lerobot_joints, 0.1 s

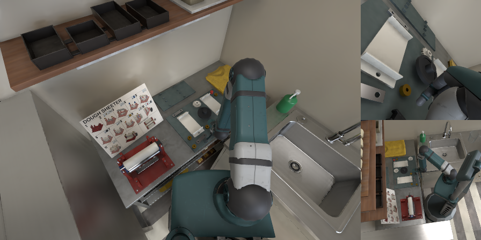R joints 4 62 125 -47 -24, 489 -31 81, 7 -25 -96, 97 26 0, 18, tips 15 23 124, 15 70 125, 6 43 74. Torso joints 884. Base. Camera 9 174 971, 53 1 -85, 1 -100 0
{"j1.pos": 4.2, "j2.pos": 62.4, "j3.pos": 125.0, "j4.pos": -47.2, "j5.pos": -24.3, "grip.pos": 19, "thumb_x.pos": 15.2, "thumb_y.pos": 23.5, "thumb_z.pos": 124.3, "index_x.pos": 15.4, "index_y.pos": 70.0, "index_z.pos": 125.3, "middle_x.pos": 5.8, "middle_y.pos": 43.0, "middle_z.pos": 73.9, "t1.pos": 883.9, "forward.pos": 0.0, "left.pos": 0.0, "turn_left.pos": 0.0}

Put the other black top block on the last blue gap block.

{"j1.pos": 4.4, "j2.pos": 64.5, "j3.pos": 123.3, "j4.pos": -47.5, "j5.pos": -24.4, "grip.pos": 18, "thumb_x.pos": 15.3, "thumb_y.pos": 23.3, "thumb_z.pos": 124.8, "index_x.pos": 15.3, "index_y.pos": 69.8, "index_z.pos": 125.2, "middle_x.pos": 5.7, "middle_y.pos": 43.1, "middle_z.pos": 74.2, "t1.pos": 883.7, "forward.pos": 0.0, "left.pos": 0.0, "turn_left.pos": 0.0}
